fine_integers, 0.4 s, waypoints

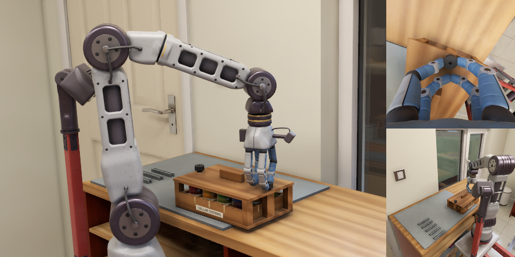R 597 -165 109, 0 0 -100, -88 -48 0, 20, tips 17 -18 147, 18 18 147, -18 5 143, -18 -6 142. Base. Camera -418 -1314 601, 56 80 -22, 81 -58 -5
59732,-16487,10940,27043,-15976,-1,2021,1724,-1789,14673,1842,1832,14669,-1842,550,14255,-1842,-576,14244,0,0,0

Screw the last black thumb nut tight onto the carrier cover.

59722,-16487,11094,26974,-16095,3,2376,1694,-2026,14671,1842,1945,14677,-1842,667,14250,-1842,-802,14247,23,-1,2
